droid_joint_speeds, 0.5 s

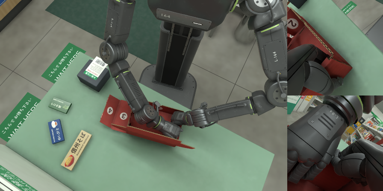R joints 28 10 -59 69 81 -39 -64, 431 105 58, 3 33 -94, 13 93 34, 0, tips 30 64 80, 15 39 50, 5 33 53, -8 32 49, -19 32 46. L joints 52 40 -102 93 74 -37 -44, 356 113 19, 3 20 -98, 13 97 20, 5, tips 12 -32 103, 17 -50 105, 3 -49 104, -11 -46 101, -23 -48 92. Torso joints 840. Base. Camera 687 18 1080, -36 -10 -93, -29 96 1

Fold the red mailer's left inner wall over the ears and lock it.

[0.05, 0.25, -0.04, 0.48, -0.17, -0.07, 0.43, 1.00, -0.001, 0.002, -0.001, 0.000, 0.001, -0.003, 0.000, 0.000, 0.000, 0.000, 0.000, 0.000, 0.000, 0.000, 0.000, 0.01, 0.02, 0.00, 0.06, -0.05, -0.02, 0.06, 1.00, 0.000, 0.000, 0.000, 0.000, 0.000, 0.000, 0.000, 0.000, 0.000, 0.000, 0.000, 0.000, 0.000, 0.000, 0.000, 0.004, 0.000, 0.000, 0.000]
